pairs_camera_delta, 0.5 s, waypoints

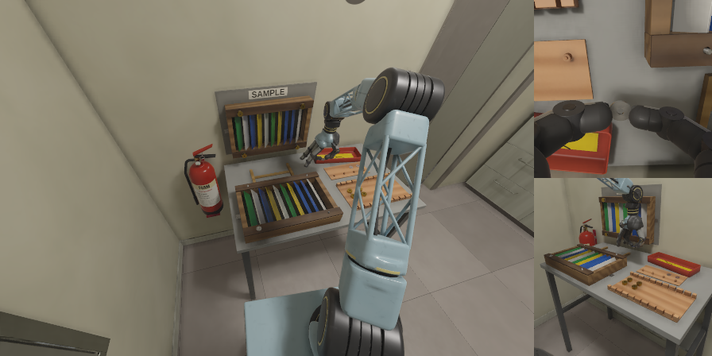R 303 -104 1069, 0 71 71, -99 11 -11, 14, tips 0 -22 158, 30 100 173, 0 16 160, -30 105 172. Base. Camera 796, 0 -71 -70

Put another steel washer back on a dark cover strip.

position x=-192 y=+46 z=-45 rotation rx=-0.5 ry=-2.2 rz=-1.5 grip=-14 thumb thumb_x=+0 thumb_y=+4 thumb_z=-2 index index_x=+0 index_y=+0 index_z=+0 middle middle_x=+0 middle_y=-6 middle_z=-3 ring ring_x=+0 ring_y=+5 ring_z=-4 | base forward=+0 left=+0 turn_left=+0.0
